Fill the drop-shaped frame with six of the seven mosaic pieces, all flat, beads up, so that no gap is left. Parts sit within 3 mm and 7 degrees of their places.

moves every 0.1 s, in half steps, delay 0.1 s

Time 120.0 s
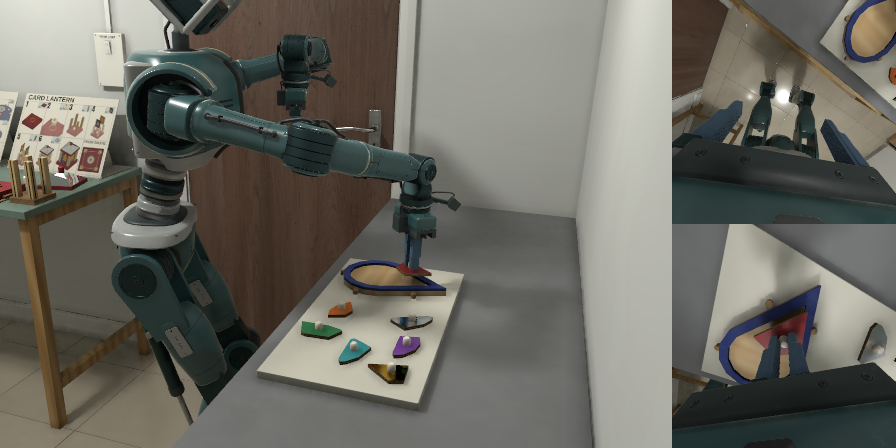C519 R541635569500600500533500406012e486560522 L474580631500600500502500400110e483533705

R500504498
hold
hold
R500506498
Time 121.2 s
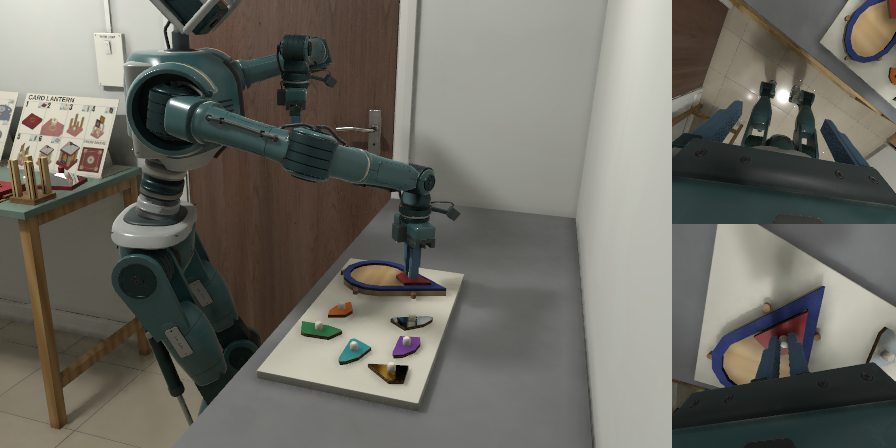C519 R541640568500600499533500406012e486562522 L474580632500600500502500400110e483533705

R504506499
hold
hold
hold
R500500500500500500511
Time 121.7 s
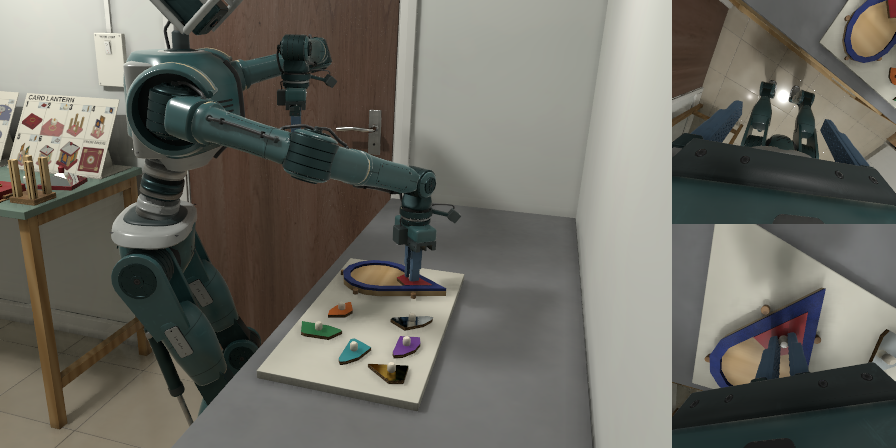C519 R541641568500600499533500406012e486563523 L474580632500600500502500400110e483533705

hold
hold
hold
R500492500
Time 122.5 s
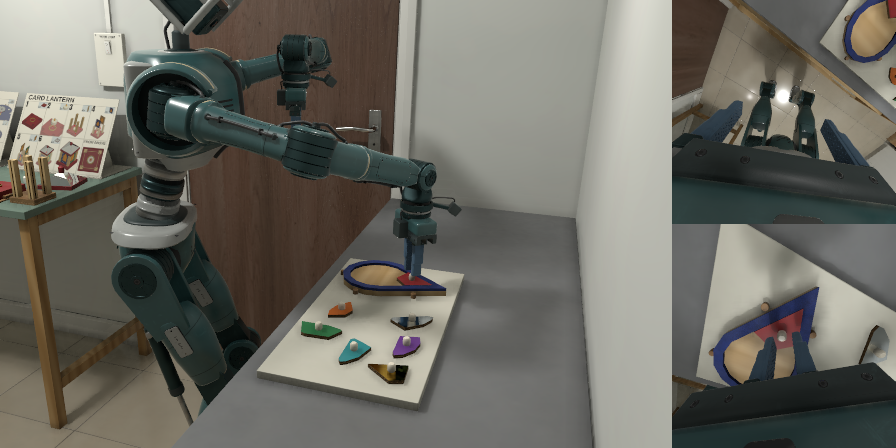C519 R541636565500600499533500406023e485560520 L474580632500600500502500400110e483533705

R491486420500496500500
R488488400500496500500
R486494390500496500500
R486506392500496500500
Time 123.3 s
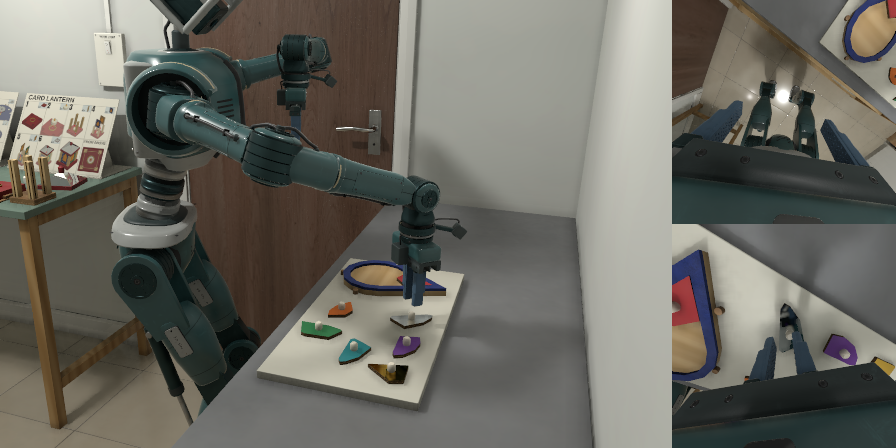C519 R536637528500600500538500408023e470559501 L474580631500600500502500400110e483533705

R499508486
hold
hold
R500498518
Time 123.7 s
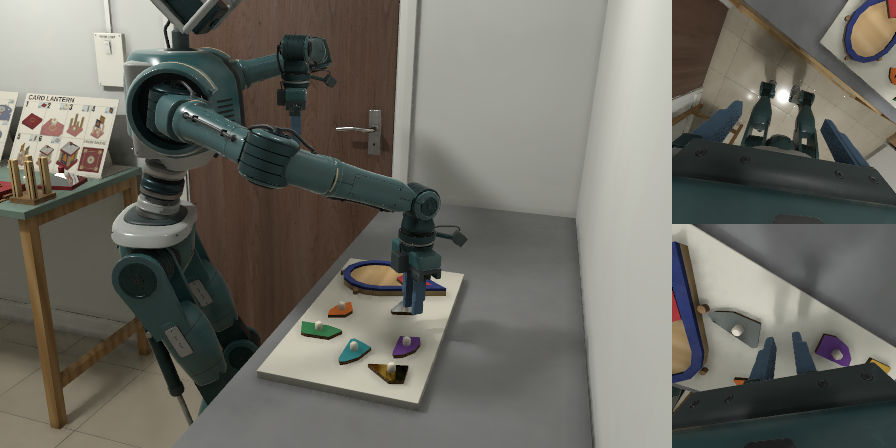C519 R536638526500600499538499408023e470559501 L474580632499600500502500400110e483533705

R499498539500498500500
R498496560
R496494569
R496498561
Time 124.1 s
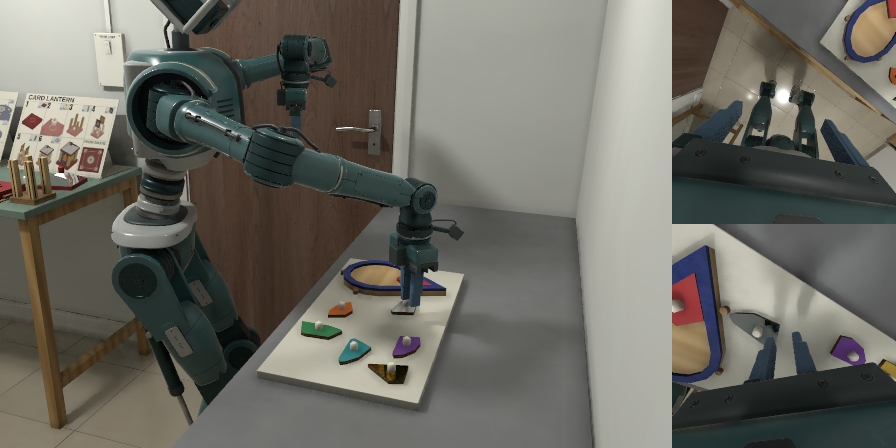C519 R536638539500600499539499408023e473559504 L474580632500600500502500400110e483533705

R498504544
R499504523
hold
hold
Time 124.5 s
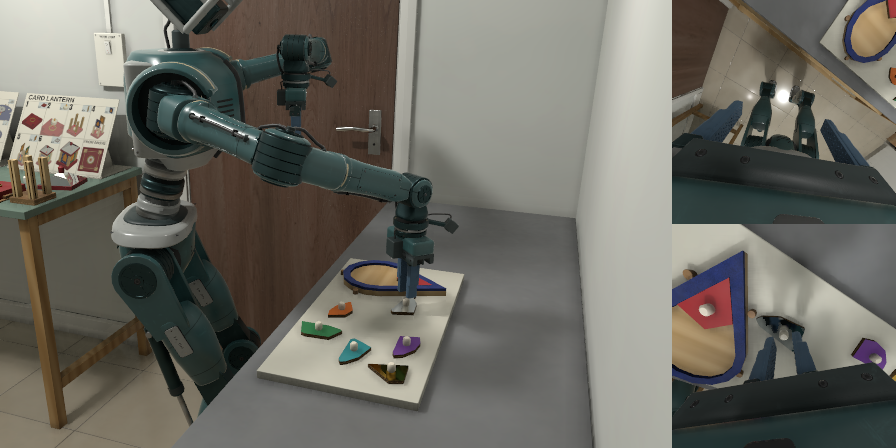C519 R535638543500600499539499408023e475560506 L474580631500600500502500400110e483533705

hold
hold
R498514500
R498526500
R500530500
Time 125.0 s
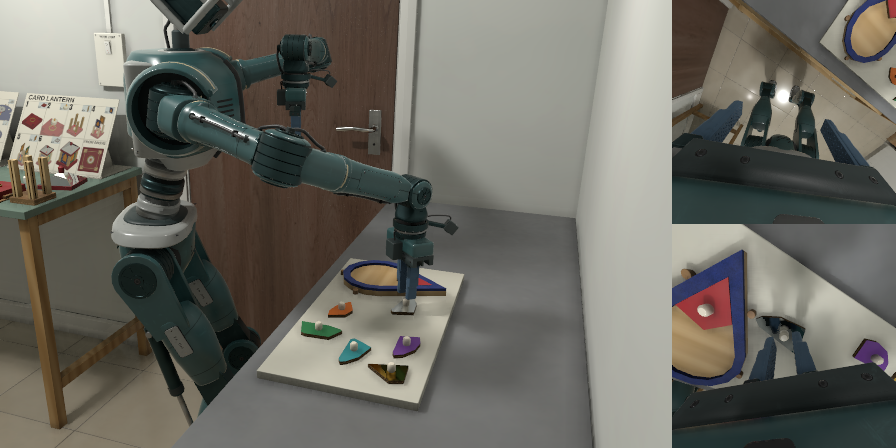C519 R535641543500600499539499408023e475561506 L474580632500600500502500400110e483533705

R500522500
R498512500
R500504500502500500500
hold
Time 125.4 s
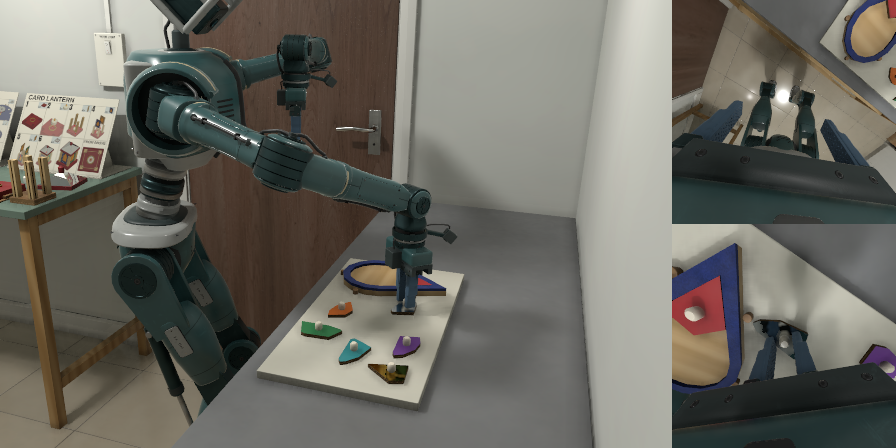C519 R535644543500600500539500408023e475562507 L474580632500600500502500400110e483533705

hold
R500500500500500500476
hold
hold
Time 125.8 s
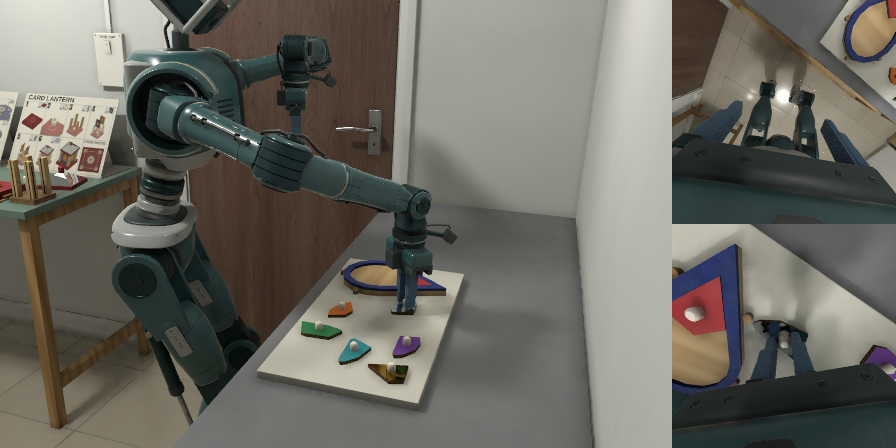C519 R535644543500600500539500408013e475562507 L474580632500600500502500400110e483533705

hold
hold
hold
R500476500
R500454502500498500500
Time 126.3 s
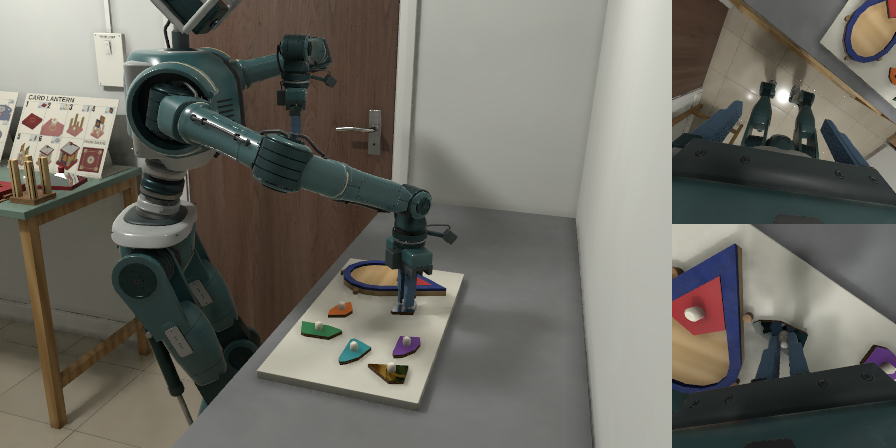C519 R535642543500600500539500408013e475562506 L474580632499600500502500400110e483533705

R500444518500488500500
R497452538500476500500
R497466564500462500500e524480523
R495480583500448500500
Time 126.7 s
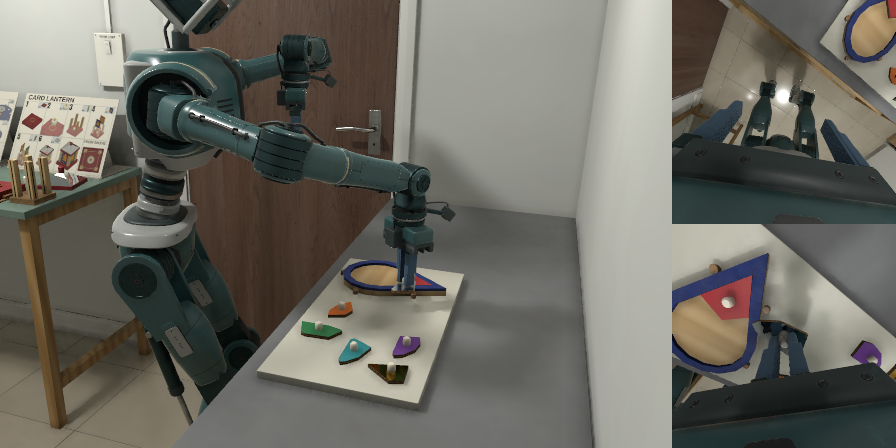C519 R535632553500600500558500418013e476557507 L474580631500600500502500400110e483533705

R493490598500440500500
R492498603500436500500
R493502598500438500500
R494506586502446500500
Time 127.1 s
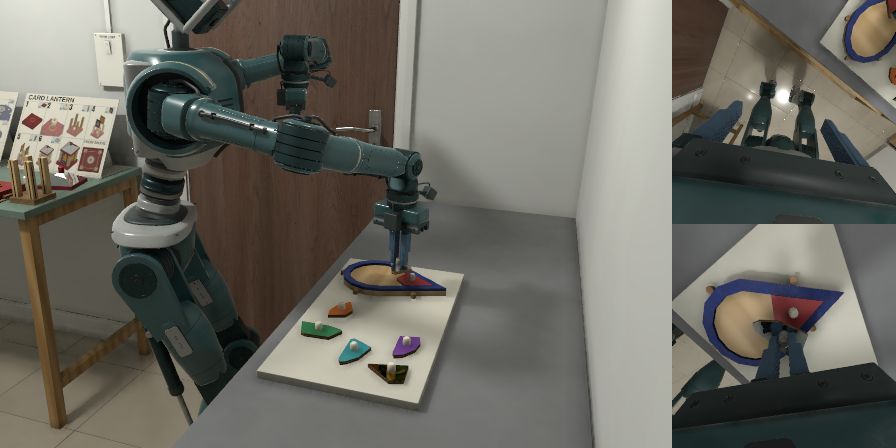C519 R533631574500600499588500452013e484557518 L474580632499600500502500400110e483533705

R497510564502460500500
R498516542500474500500
R499524521500486500500
R499530506
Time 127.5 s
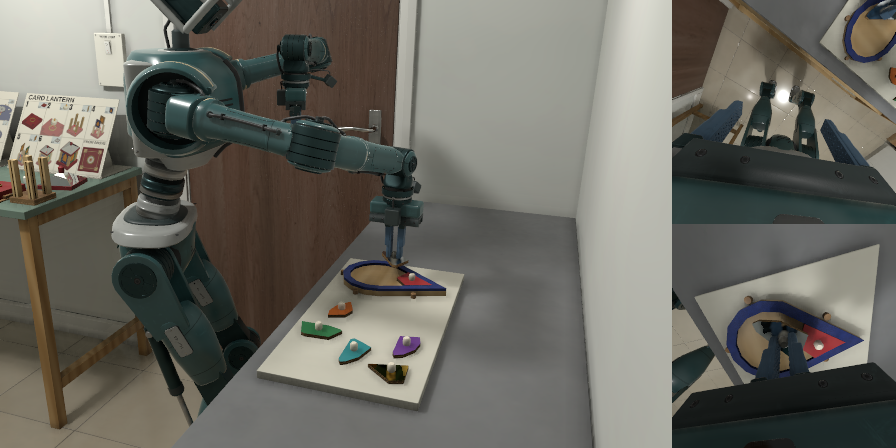C519 R533635582500600499595500468013e487560525 L474580632500600500502500400110e483533705

R500520500
hold
hold
R500504500
R500506498500500502500
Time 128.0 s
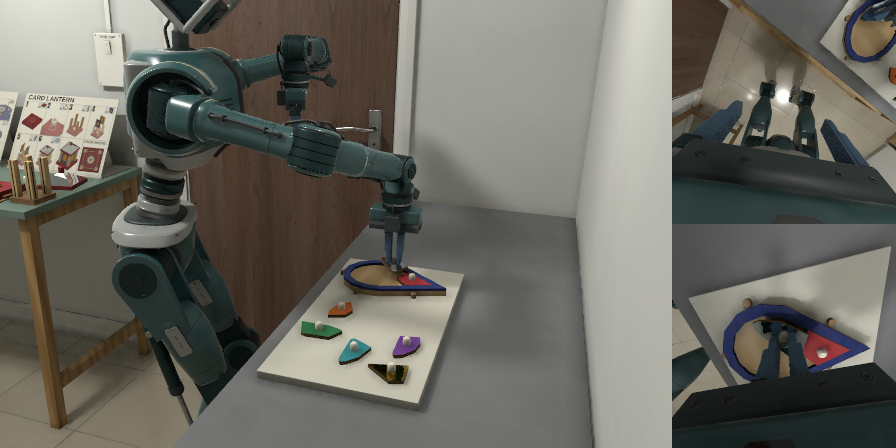C519 R533637582500600500595500468013e487561525 L474580632500600500502500400110e483533705

R500510498
R500510500
R500510500
R502510500
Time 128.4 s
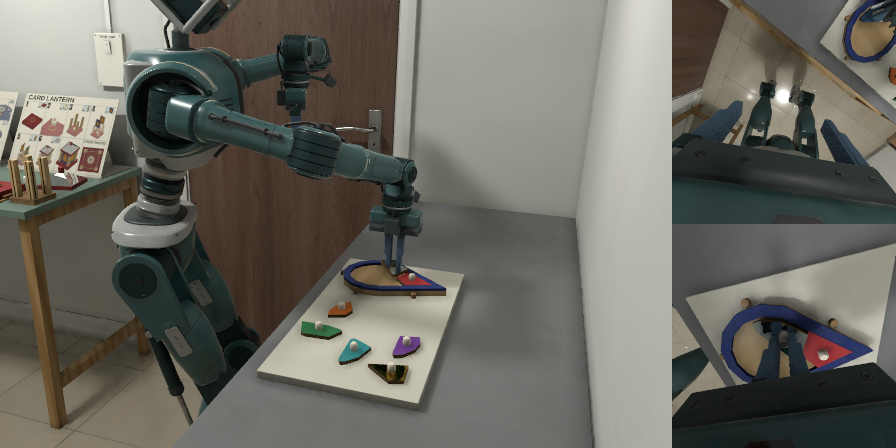C519 R532639582499600500595501468013e487562526 L474580632500600500502500400110e483533705

R504508501
R505506503
hold
hold
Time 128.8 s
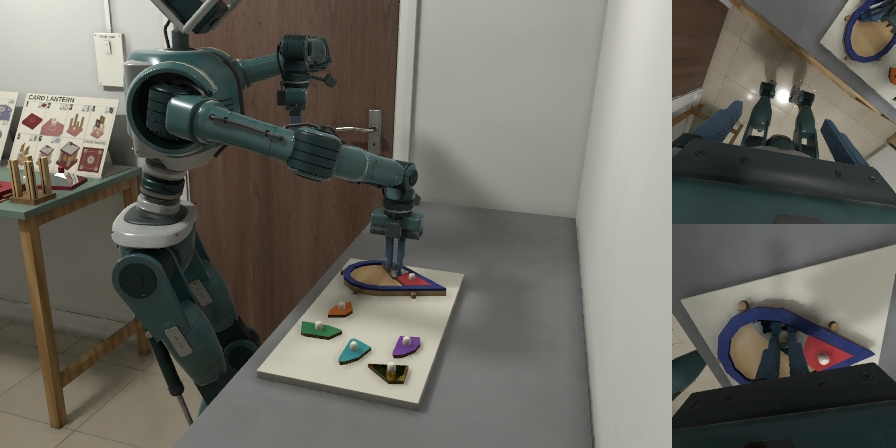C519 R533641582499600500595501468013e488563527 L474580632500600500502500400110e483533705

hold
R500500500500500500511
hold
hold
hold
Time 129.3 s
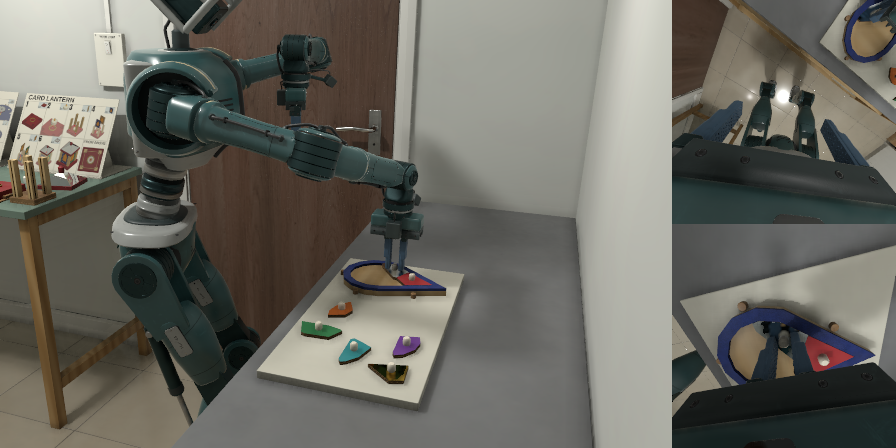C519 R533641582499600500595501468024e488563527 L474580632500600500502500400110e483533705

R500492500
R500476500
R493468489
R483474471
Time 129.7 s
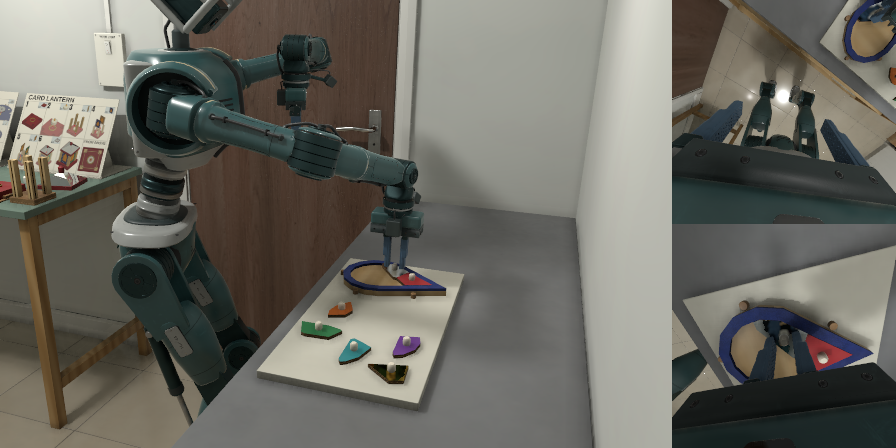C519 R533638582499600500595501468024e487561525 L474580632499600500502500400110e483533705

R464482445500498500500
R448482420500496500500
R435482402500494500500
R429488394500494500500e422476406
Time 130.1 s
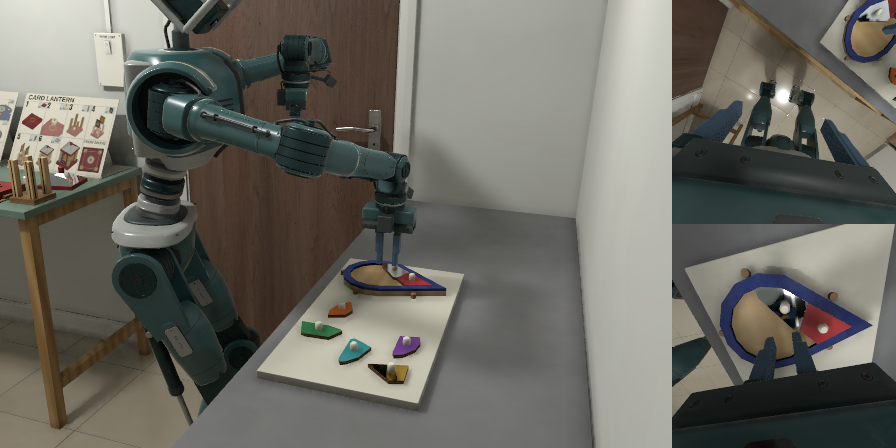C519 R523633566500600500596500470024e478557509 L474580632499600500502500400110e483533705

R426496390498494500500
R426500390498494500500
R426504388500494500500
R426510388500494502500
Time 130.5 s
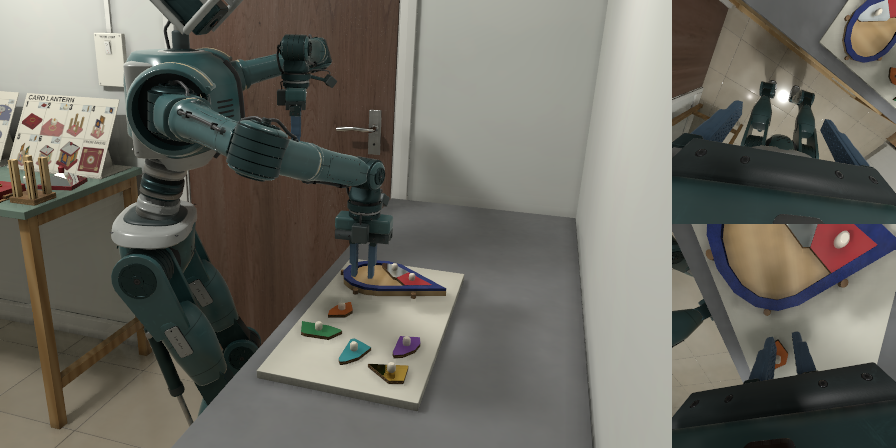C519 R509633545500600500597500474024e457554491 L474580632499600500502500400110e483533705

R429516392499494502500
R435522400498494500500
R445524419
R462520443500498500500
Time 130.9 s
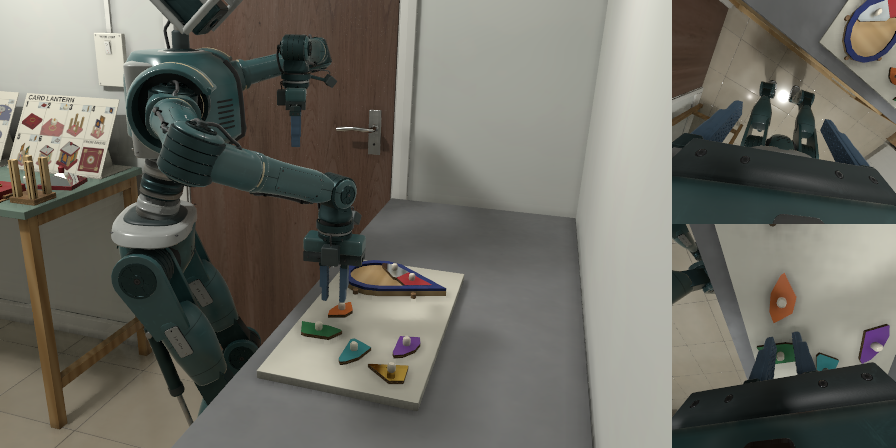C519 R495636523500600500598500478024e435553483 L474580632499600500502500400110e483533705

R478512468
R492506485
hold
hold
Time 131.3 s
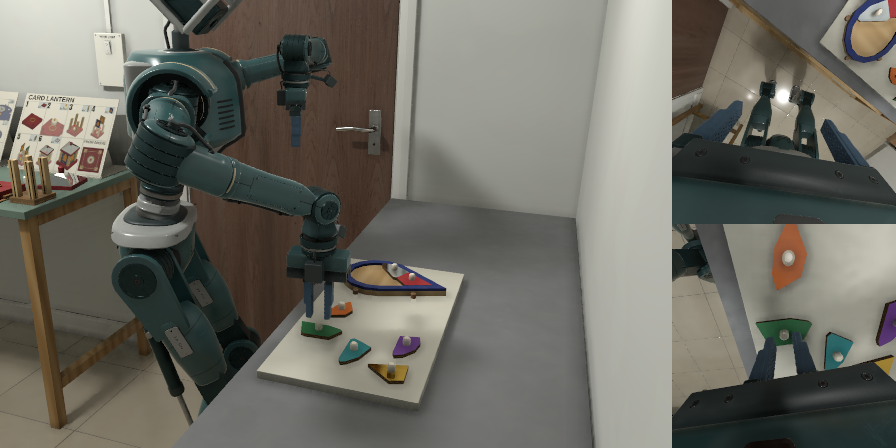C519 R491639517500600500598500479024e431553482 L474580632499600500503500400110e483533705

hold
R500512502
R499526502
R498528500
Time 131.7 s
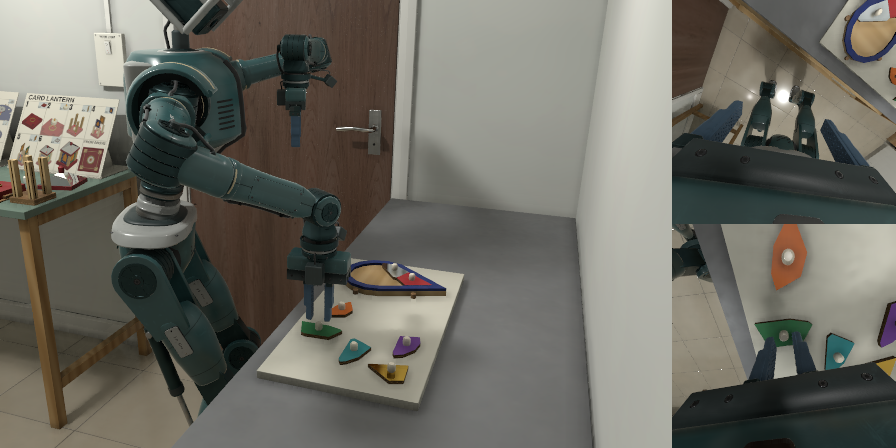C519 R490642517500600500598500479024e433554482 L474580632500600500502500400110e483533705

R500522498
R500512500
hold
hold
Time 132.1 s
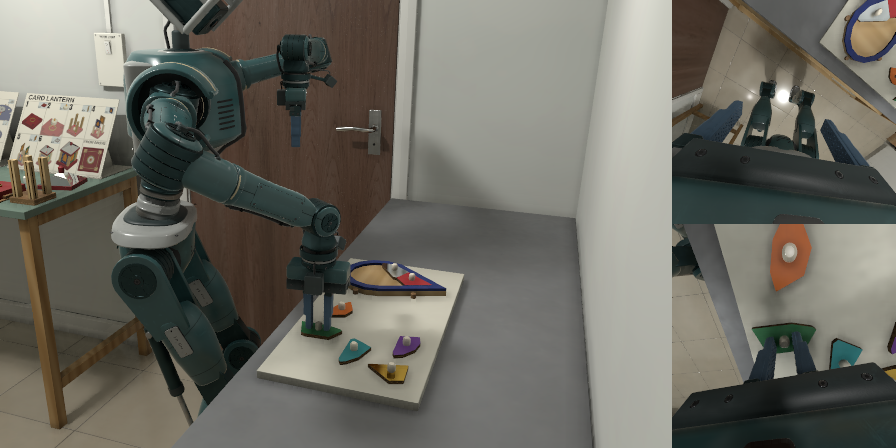C519 R490644517500600500598500479024e434554482 L474580632500600500502500400110e483533705

hold
R500500500500500502476
hold
hold
hold
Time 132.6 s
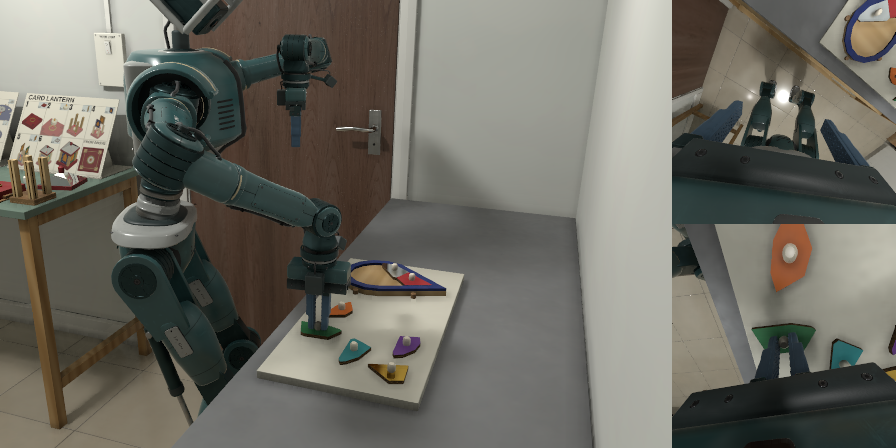C519 R490644517499600500598501479013e434554482 L474580632500600500502500400110e483533705

hold
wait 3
R500476500
R502454501500502498500
R509446510498518499500
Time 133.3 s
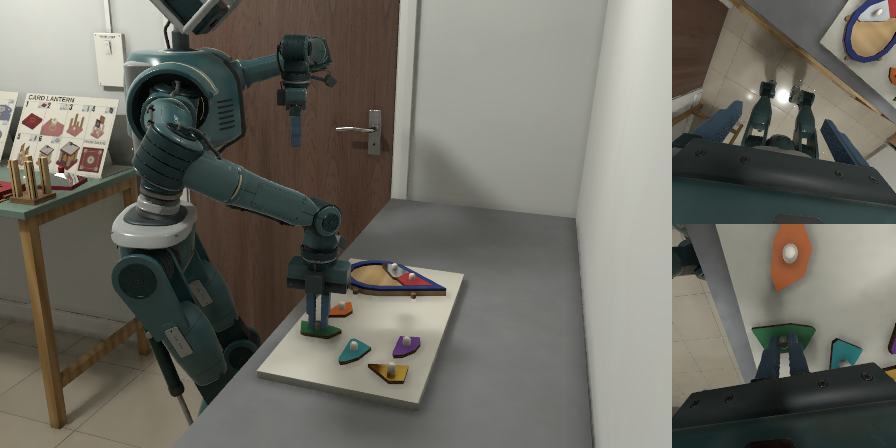C519 R491641517499600500598501479013e432553482 L474580631499600500502500400110e483533705

R515454521498538500500
R527468537500560502500
R536480549500580500500e554494510
R543490558500592500500e564500518
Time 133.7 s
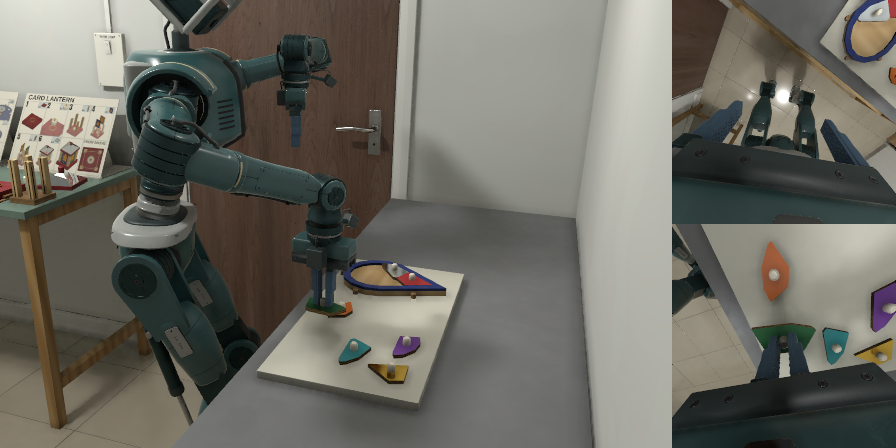C519 R495633523499600500585501447013e438553483 L474580632500600500502500400110e483533705

R544494562500600500500e569504522
R542498562500602500500e568504525
R546496561500602498500
R546498563500602498500
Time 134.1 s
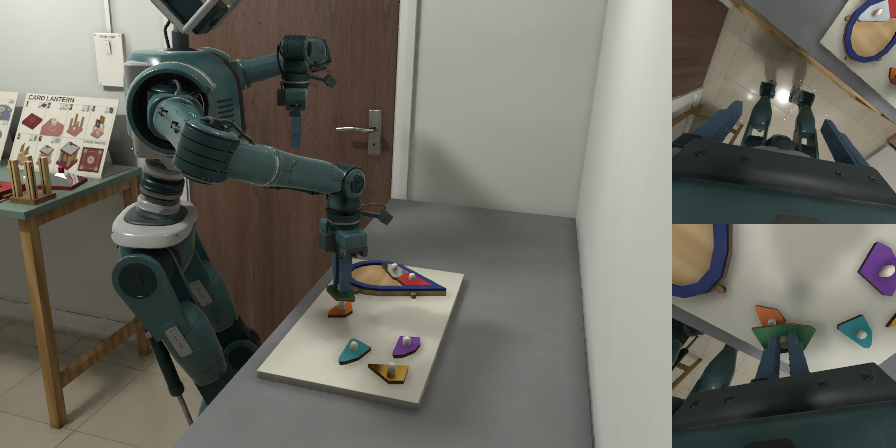C519 R504631536499600499529499404013e453554489 L474580632499600500502500400110e483533705

R544500563502604500500
R544500562502604500500
R544502562500602498500
R546504561500602498500e559508548
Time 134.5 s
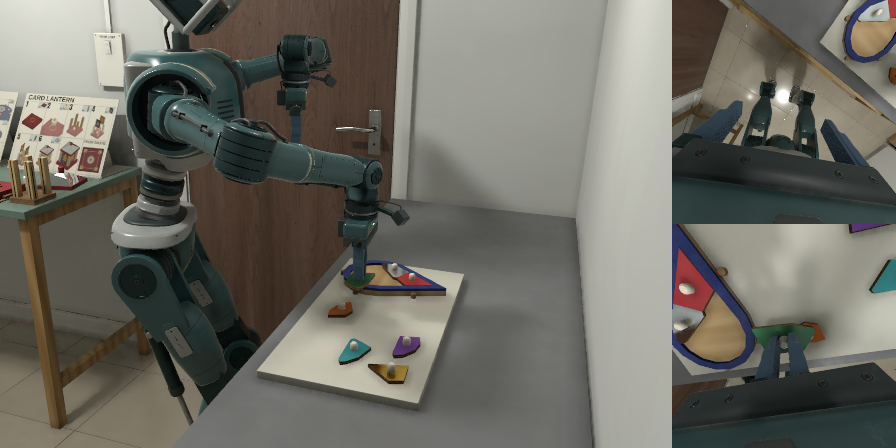C519 R513631549500600499455499411013e466556497 L474580631500600500502500400110e483533705

R546504561500602500500e555506549
R541506558502596500500e549510548
R535508551500584500500
R528508539500564498500
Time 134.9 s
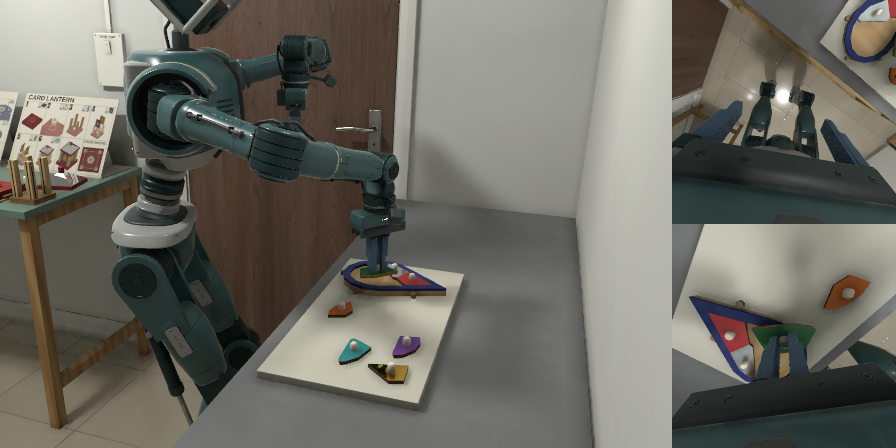C519 R522632562500600499408500462013e476558508 L474580632499600500502500400110e483533705

R518512524500542498500
R509522512502522500500
R503530503
R500522500
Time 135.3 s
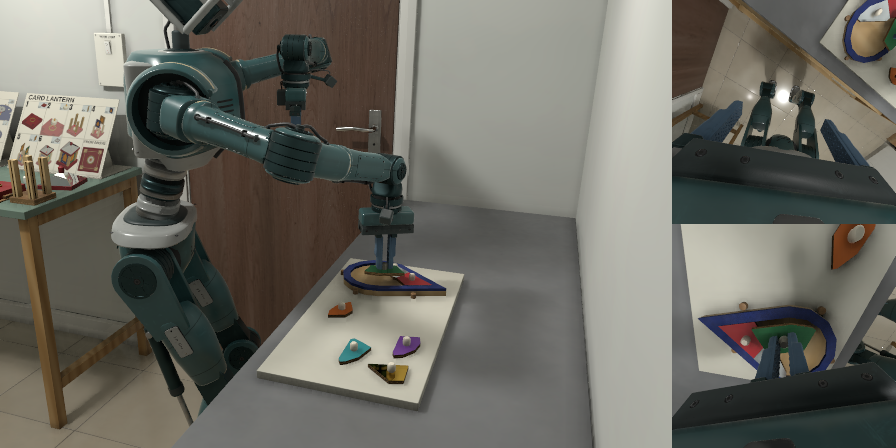C519 R526636567500600499401500488013e479561511 L474580631500600500502500400110e483533705

hold
hold
hold
R500500498507500494500
R500502500512500491500
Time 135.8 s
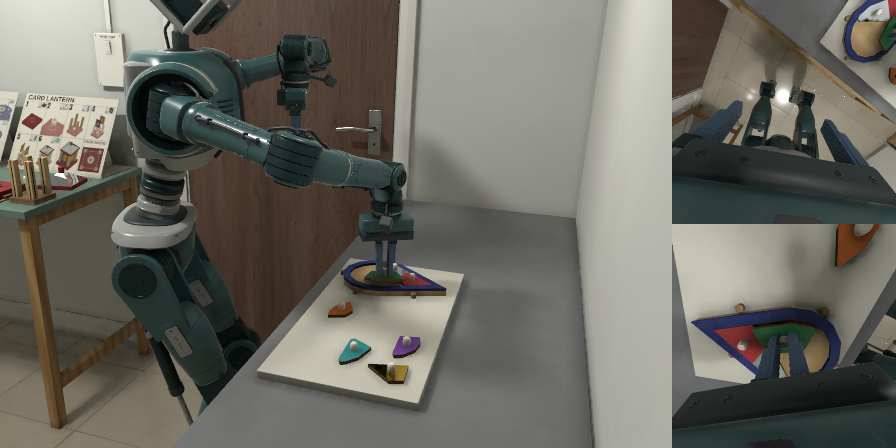C519 R526637567502600501401502488013e478562510 L474580632499600500502500400110e483533705

R500504500511500493500
R502504500503500497500
R500506500
R500506500
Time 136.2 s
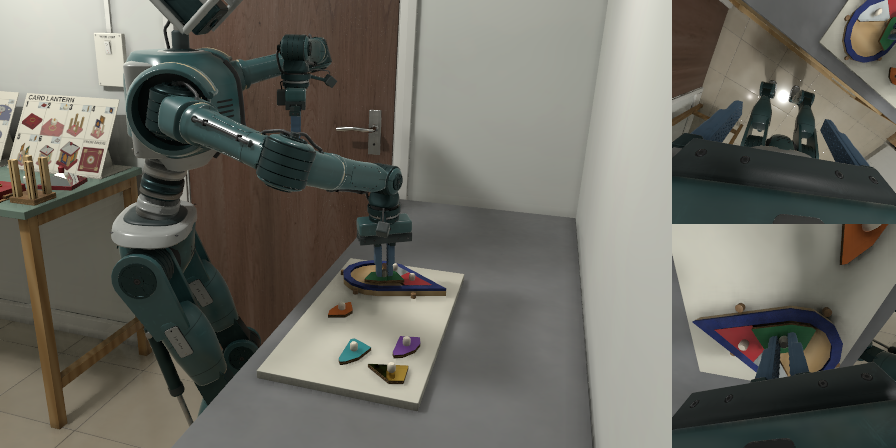C519 R526639566505600505401506488013e476563508 L474580632499600500503500400110e483533705

R498504499
R498502499
R498506499497500503500
R500508500493500506500
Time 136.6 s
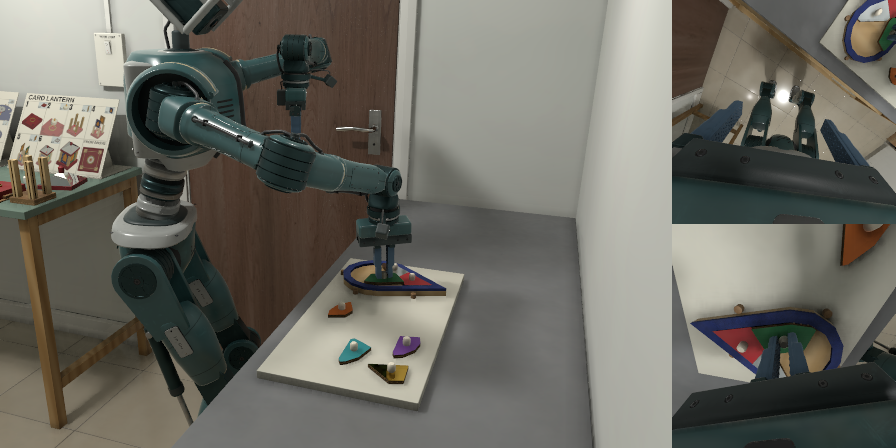C519 R526639566504600504401505488013e476563509 L474580631500600500502500400110e483533705

R500510502491500506500
R502510500491500506500
R504504499495498503500
R503500497
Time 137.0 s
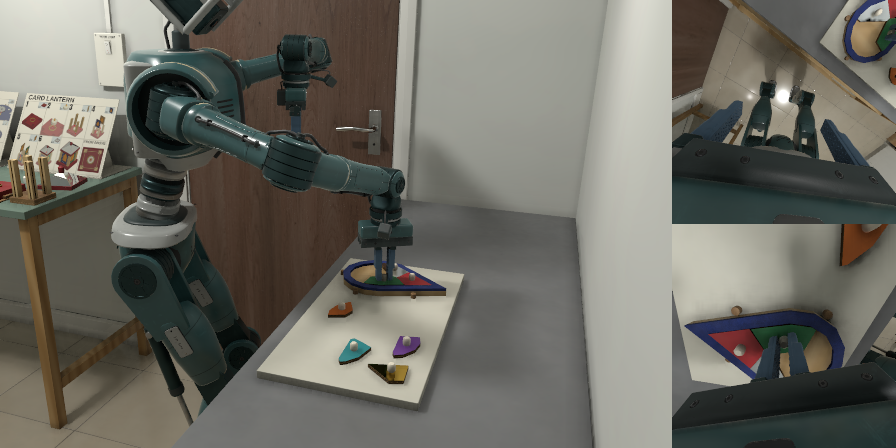C519 R526641566500600499401500488013e479563512 L474580632500600500502500400110e483533705

R503500497500498500500
hold
hold
hold
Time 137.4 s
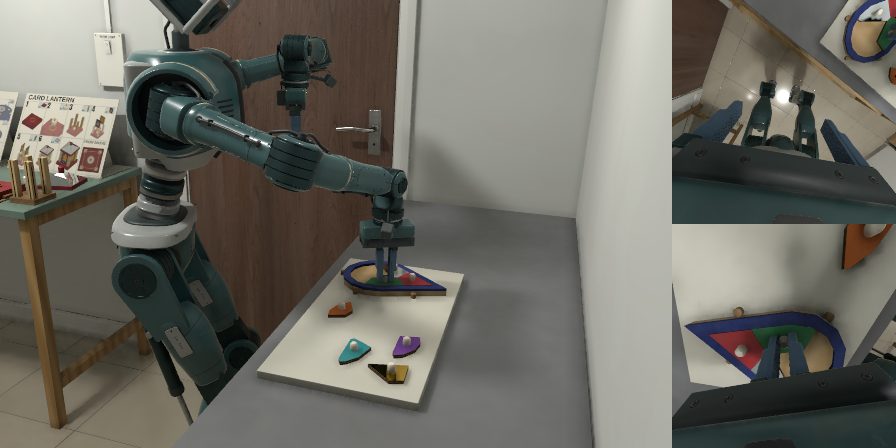C519 R526641566500600499401500486013e479563512 L474580632500600500502500400110e483533705

R500500500500500500511
hold
hold
hold
R500492500
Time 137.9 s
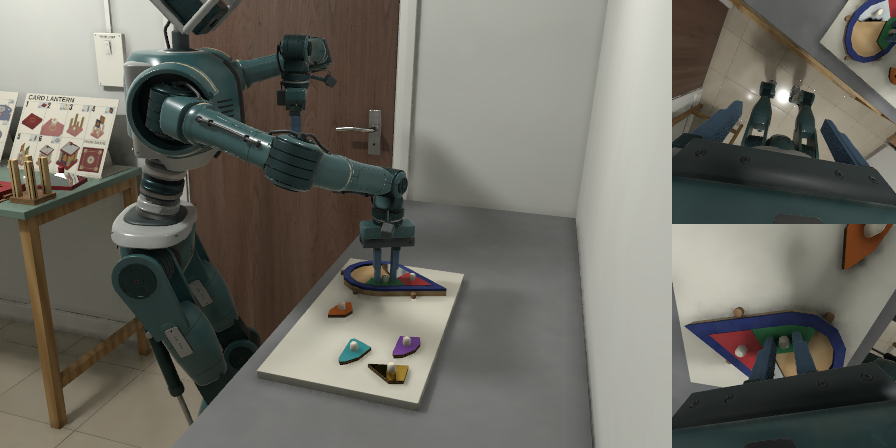C519 R526641566500600499401500486024e479563512 L474580632500600500502500400110e483533705

R500476500
R500470490500494500500
R499474469500486500500
R496480439500472500500
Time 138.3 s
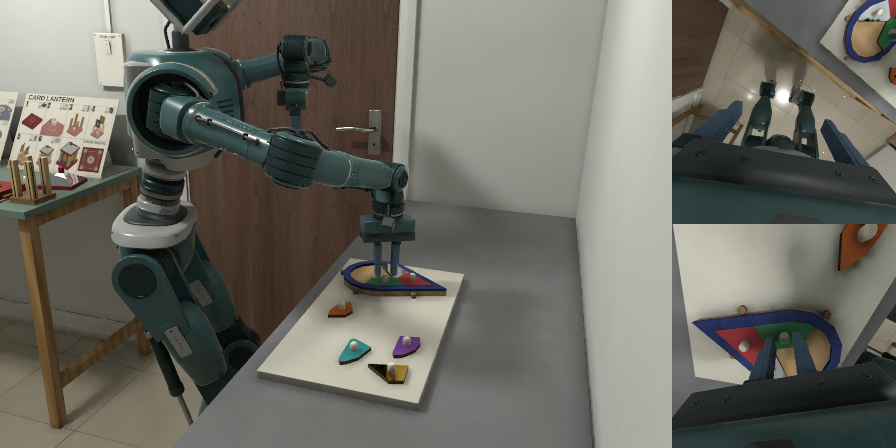C519 R526636563500600499402500482024e477561510 L474580632500600500502500400110e483533705

R495482413500460500500
R495484392500450500500e448476445
R492488383500446500500
R491494379498444500500
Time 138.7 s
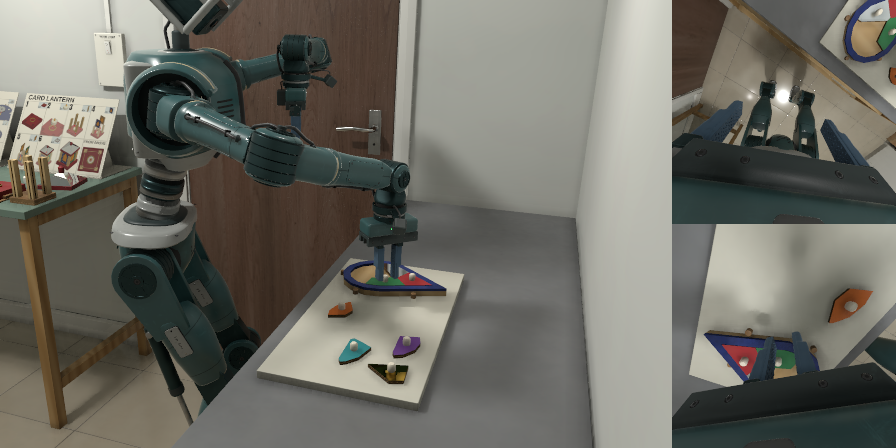C519 R525633545500600499411500454024e467557498 L474580631499600500502500400110e483533705

R493498376498442500500
R493500376500442500500
R493502376500442500500
R493506376498442500500
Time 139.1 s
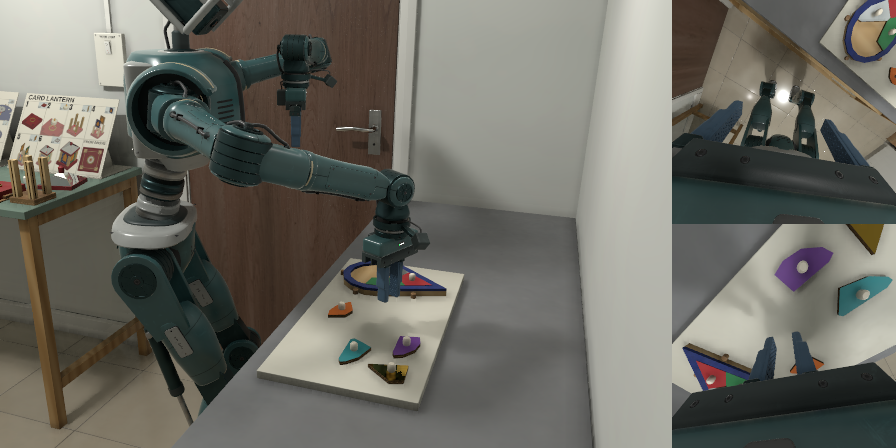C519 R524632515500600500441500419024e456556490 L474580632500600500502500400110e483533705

R493512376498442500500
R492518381500444500500
R492522391500448500500
R493522411498458500500
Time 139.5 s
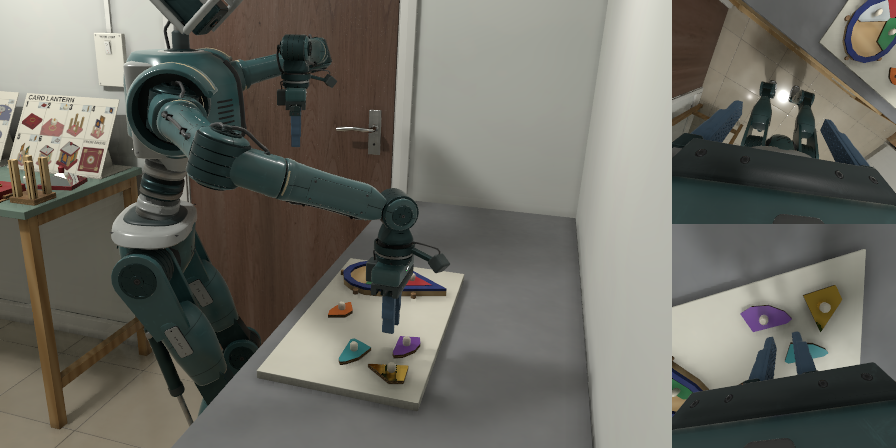C519 R522635493500600500474500404024e451557488 L474580632500600500502500400110e483533705

R497518437498470500500e505500503
R497510464500482500500
R500504484
R499502496
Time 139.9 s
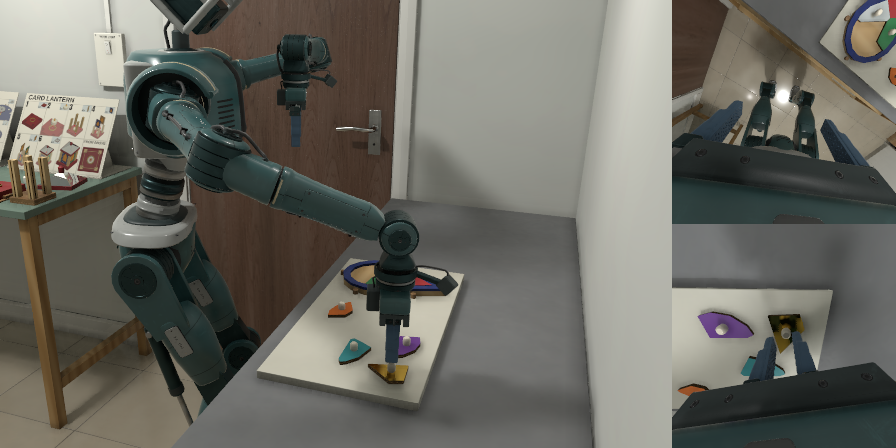C519 R522638481500600500493500400024e451557488 L474580632500600500503500400110e483533705

hold
hold
R500512502
R502524501
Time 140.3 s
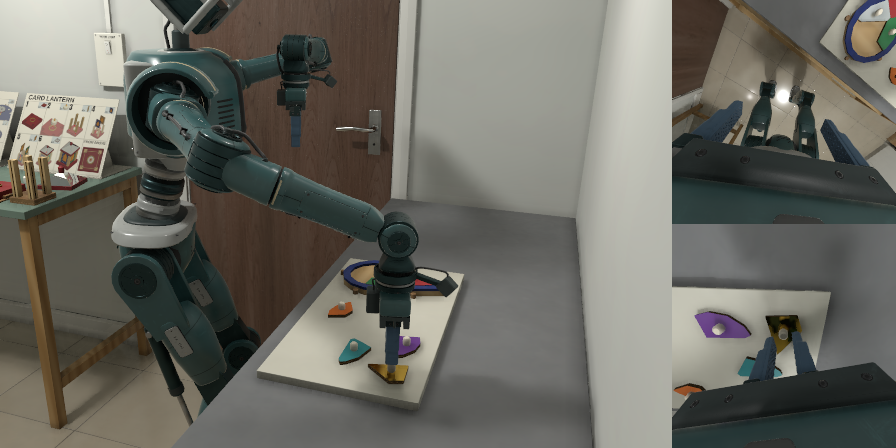C519 R522639481500600500492500400024e451557488 L474580632500600500502500400110e483533705

R500528502
R500520502
R500512500
hold
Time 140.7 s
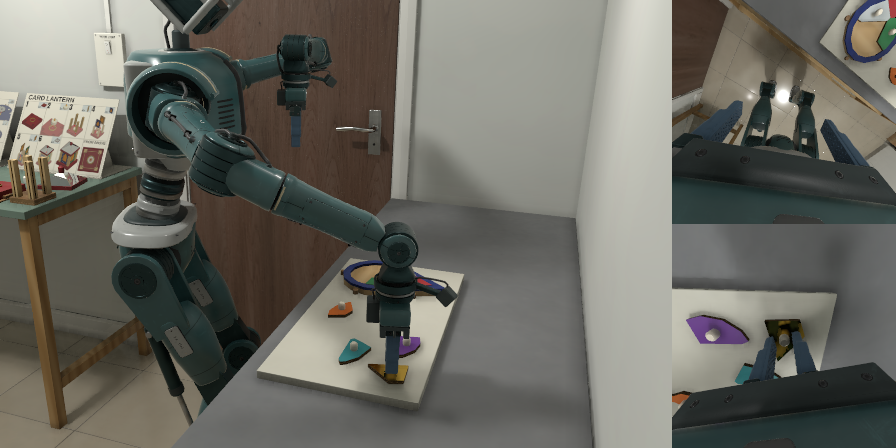C519 R522644481500600500493500400024e453559489 L474580632500600500502500400110e483533705

hold
hold
R500498500500500500476
hold
hold
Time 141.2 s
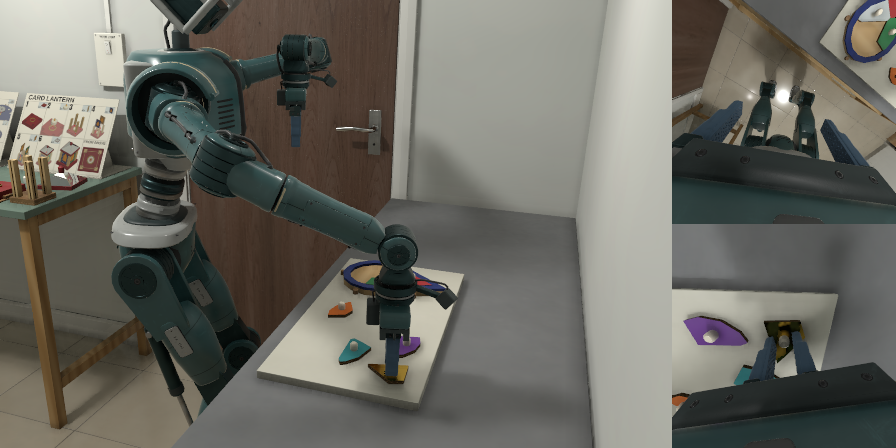C519 R522644481500600500493500400013e453559489 L474580632500600500502500400110e483533705

hold
hold
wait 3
R500476500
R501454504
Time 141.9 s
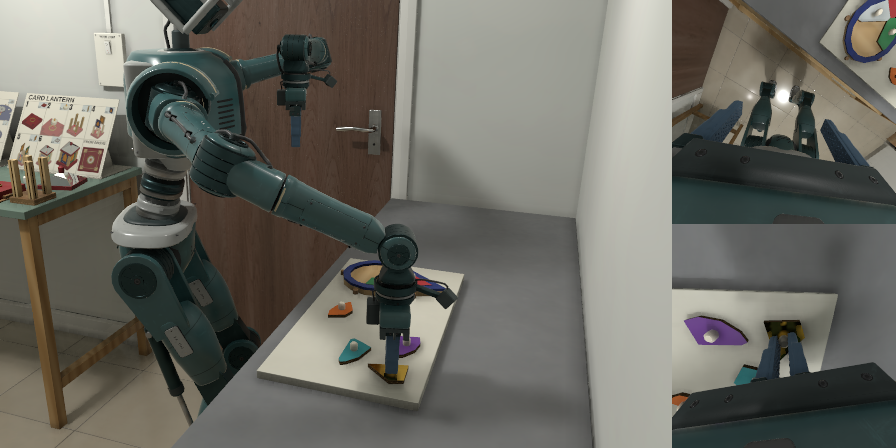C519 R522642481500600500493500400012e452559489 L474580631499600500502500400110e483533705

R501446520500508500500
R503452545500516500500
R503464573500526500500
R503476598500534500500
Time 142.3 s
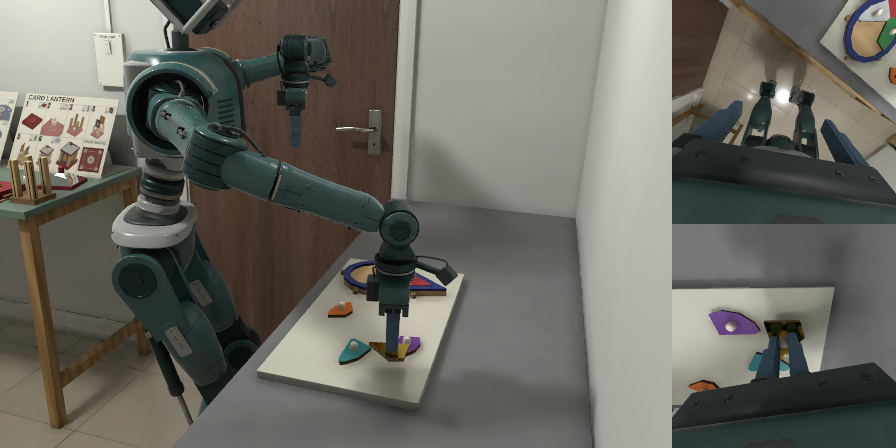C519 R522633488500600500484500401012e450555487 L474580631499600500502500400110e483533705

R503486615500540502500
R504492620500544502500
R505496622500544500500e537494518
R505498622502544500500e542496523
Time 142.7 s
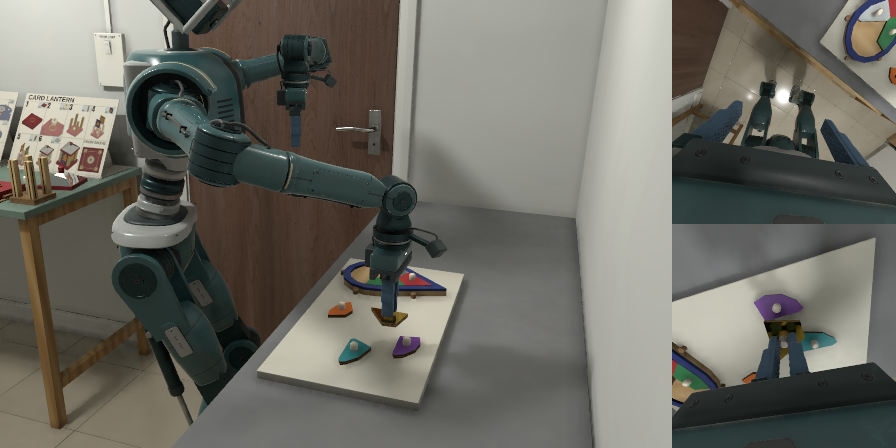C519 R523630515500600499453499412012e455555490 L474580631499600500502500400110e483533705

R505498622502546500500
R503502623500546500500
R503502623500546500500
R503504623502544501500
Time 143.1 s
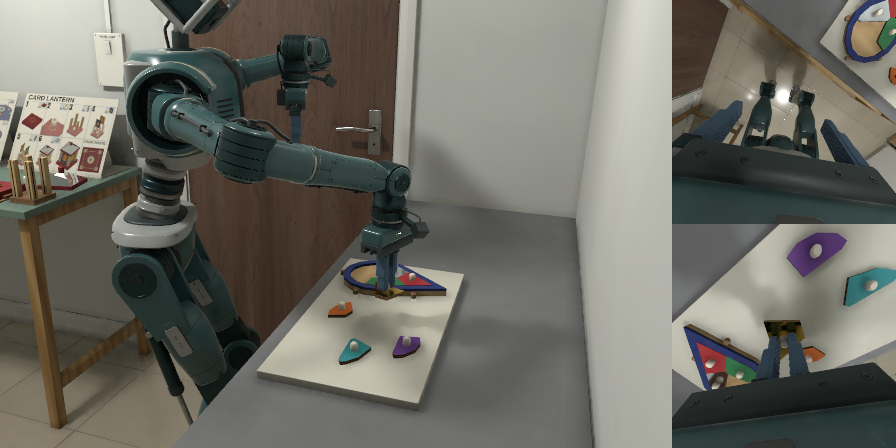C519 R523630541500600499427499432012e466556497 L474580631500600500502500400110e483533705

R502506621502544501500
R504506620500544500500e563510563
R505506614500542500500e556506563
R503508600500538500500
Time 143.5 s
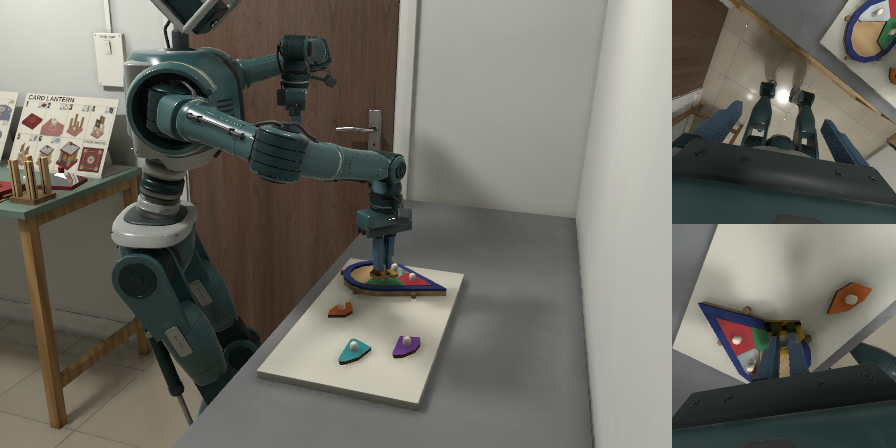C519 R524631564500600499411499455012e478558510 L474580631500600500502500400110e483533705

R501512574500528500500
R500516549502518500500
R500524525502510500500
R500528508
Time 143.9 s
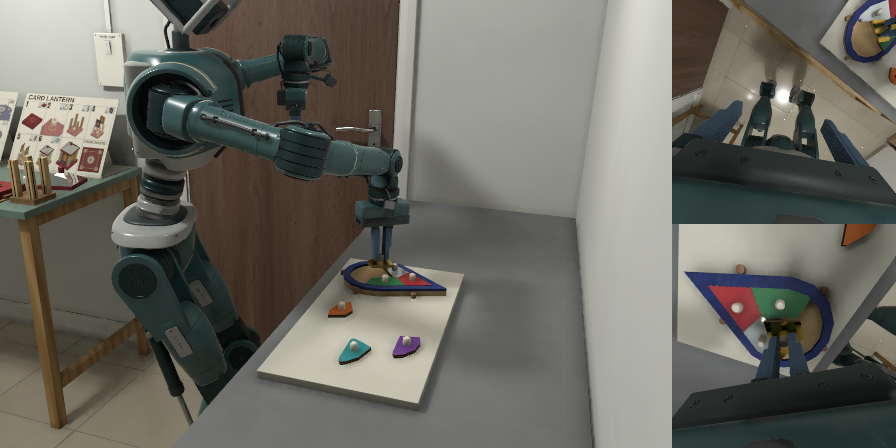C519 R524634578500600499404499472012e484561518 L474580632500600500502500400110e483533705

R500520500
hold
hold
R500500500
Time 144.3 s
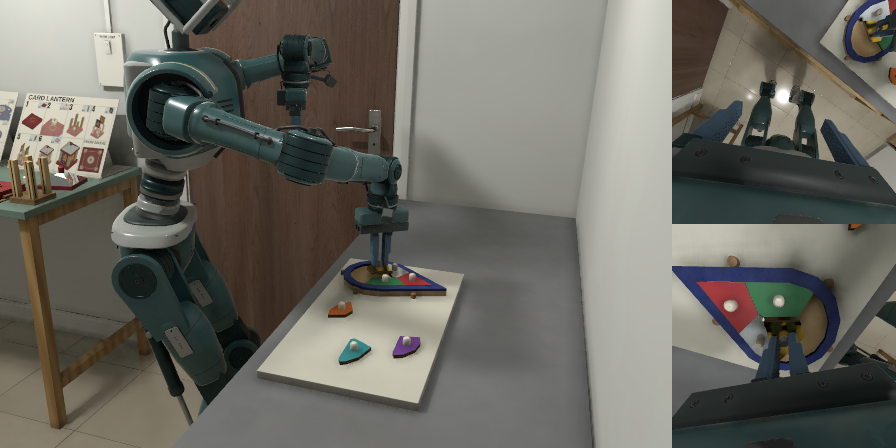C519 R524637578500600499404500473012e484563518 L474580632500600500502500400110e483533705

hold
R500504500
R500506498
R500508498
R500508500
